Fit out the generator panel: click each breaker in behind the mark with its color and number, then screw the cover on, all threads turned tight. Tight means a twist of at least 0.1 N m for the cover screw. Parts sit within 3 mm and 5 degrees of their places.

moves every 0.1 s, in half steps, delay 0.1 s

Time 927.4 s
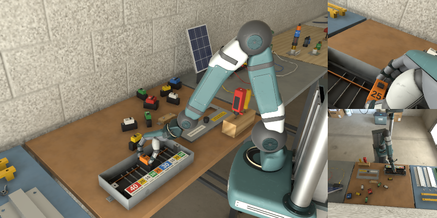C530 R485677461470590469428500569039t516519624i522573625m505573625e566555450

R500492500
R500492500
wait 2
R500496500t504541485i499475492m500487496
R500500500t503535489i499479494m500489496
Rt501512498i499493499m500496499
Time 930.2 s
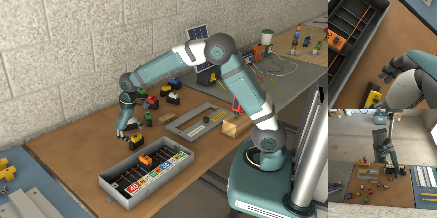C530 R472668489540584537427554458056t515511625i522582625m504583625e543568460

R495498515497474489500
R498498506499492498500
hold
R500500500
R500500500500500500500
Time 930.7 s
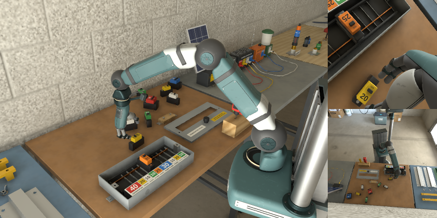C530 R470667495537580547450560438056t515511625i522582625m504583625e538573463

hold
R498516499
R497548497
R499566498500498500500
R500562500
R500542500t500505500i500495500m500495500
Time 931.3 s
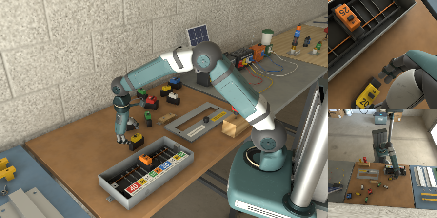C530 R469676495537580547451560437056t515511625i522582625m504583625e535576464

hold
R500504500t500505500i500495500m500495500
Rt500504500i500495500m500495500
Rt500504500i500495500m500495500
Rt500499500i500495500m500495500
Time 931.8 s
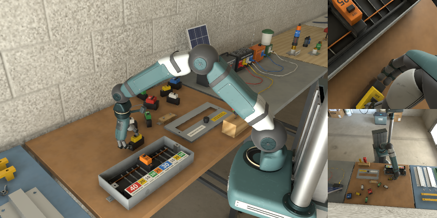C530 R469681495537580547451560437045t515516625i522576625m504576625e533578464

Rt500503500i499499500m500501500
Rt500508499i499498500m500500499
R498500501500514500500
R492500506500538500500t500508499i500496500m500497500
R487500515500560500500i500495499
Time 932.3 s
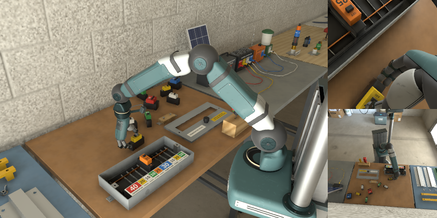C530 R469681495539580546448560439043t515517625i521575626m504575625e533578465

R485500521500578500500
R488502526500588500500
R493502525500590500500
R496500526500590500500
R500500527500590500500
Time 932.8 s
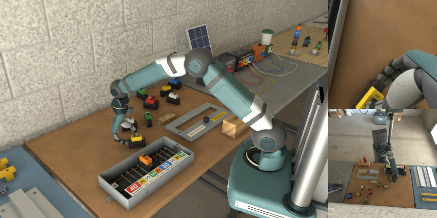C530 R467681498559580514422560481042t515517624i521574625m504574625e531582470

R505502526500590500500
R509502526500590500500
R514500523500590500500
R517500520500588500500
R518500516500578500500
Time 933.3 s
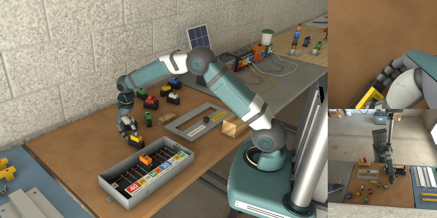C530 R468681503546580462439560551042t515517624i521574625m504574625e533582474

R516500511500562500500
R511502505500540500500
R504502501
Rt500504500i500498500m500499500
Rt500501500i500501500m500500501
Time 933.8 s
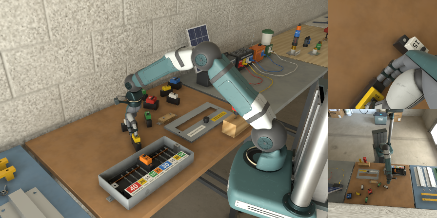C530 R470681505523580445469560574042t515517624i521574625m504574625e537579475

Rt500498500i500502500m500502500
R500500500500500500500t500496500i500504500m500505500
Rt500494500i500508500m500509500
Rm500507500
Rt500498500i500504500m500503500
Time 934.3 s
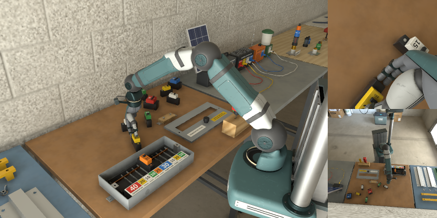C530 R470681505523580445469560574049t515514625i521577625m504578626e537579475

hold
R500484500
R500458500t500501500
R503444497504502507500t501500500i500501500m500501500
R506450493512506522500
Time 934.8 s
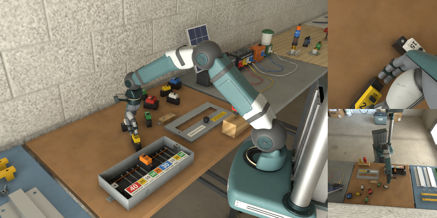C530 R470677505523580445469560574057t515511625i521582625m504583626e538577475

R512468487521512540500t500499500
R518490482528516554500
R518502480531516564500
R518506480529516569500
R518508482525514564500
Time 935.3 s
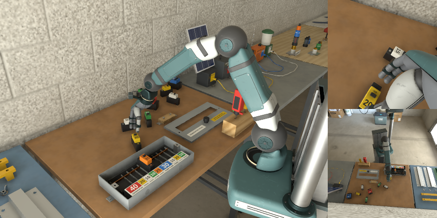C530 R472671503484591462460529587058t515510625i521583625m504583626e555562464

R515508486518510551500
R509506490511506533500
R503502497506502516500
hold
hold
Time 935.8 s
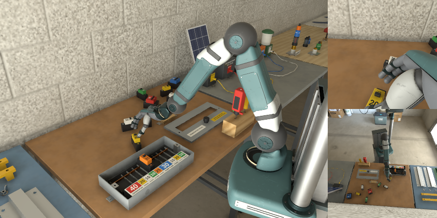C530 R474672500447582477461500592058t515510625i521583625m504583626e560559462

R498520499
R497536497
R497540497
R498530499t500505500i500495500m500495500
R500516500
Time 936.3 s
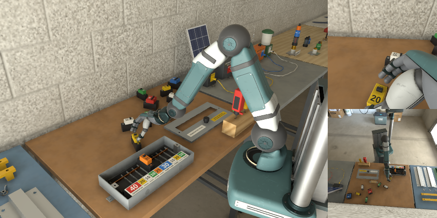C530 R473678500446581477461500592058t515510625i521583625m504583626e555562464

Ri500495500m500494500
Rt500504500i500495500m500494500
Rt500504500
Rt500504499m500498499
Rt501515497i500492498m500496498
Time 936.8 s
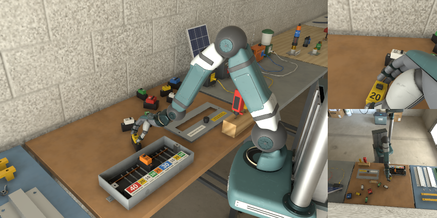C530 R473680500446581477461499592046t515515625i521575625m505577626e553563465

Rt502525494i499486497m500493498
R500494500t502526493i499484496m500492498
R500462500t502527493i499481496m500490498
R499426498
R500402487500498500500
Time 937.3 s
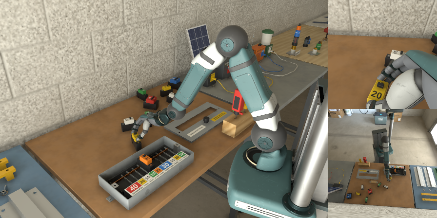C530 R473677500446581477461500592039t515520624i521574625m504574625e556561463

R499402468500494500500m500490498
R498426430500486500500
R497454393501478498500
R495474371500472500500
R493484362500470500500
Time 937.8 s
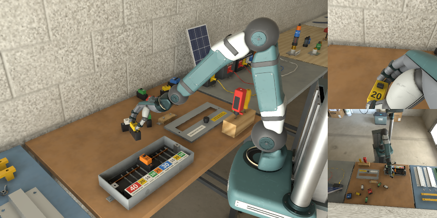C530 R473656486449581472452500588039t515519624i520573625m504574625e573553451

R493488362500468500500
R493496364500468500500
R494524388498474499500
R496554417498482499500
R495570453498490499500
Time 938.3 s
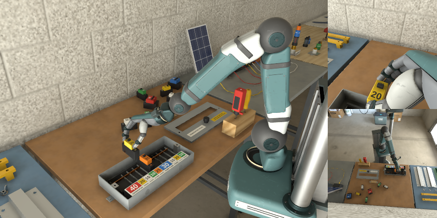C530 R472655453458582460431499572039t515519624i520573625m504573625e577552446

R500570479
R502544492
R501514498
hold
hold
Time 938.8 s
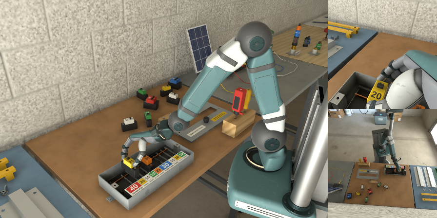C530 R472669447460581458427500569039t515519624i520573625m504573625e565555446

R498516499
R498530499502498501500
R498534499
R500532500
R502530501
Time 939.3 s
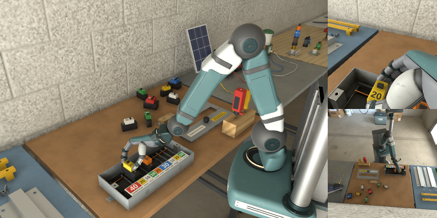C530 R472674446460582458427500568039t515519624i520573625m504573625e560557447

R499528502
R499526502
R502532501
R500532500
R501528498
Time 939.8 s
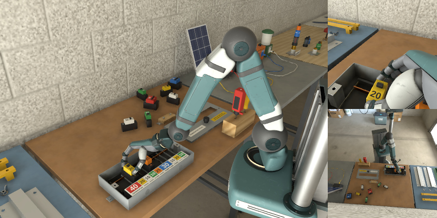C530 R472678447459581458427498568039t517518624i521572625m505573624e554559447

R501518498
R501506498
R500498500
R500492500
R500492500
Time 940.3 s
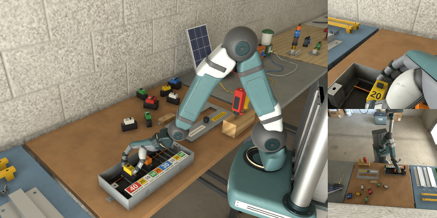C530 R472677447460582458427499568039t516519624i521573625m505573625e556559447

Rt503529492
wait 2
R500496500t505541485i500475491m500487495
R500500500t504535489i500479494m500489496
Rt501512498i500493499m500496499
Rt500499500i500502500m500502500
R501500498t500497500i499504500m500504500
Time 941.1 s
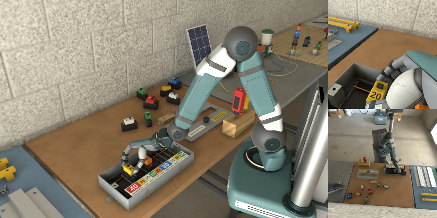C530 R472677447460582458427499568039t516518624i521572625m504572625e556559447

Rt500495500i500505500m500505500
Rt500492500i500509500m500509500
Rt500495500i501506500m500506500
Rt500498500
R500496500t500501500
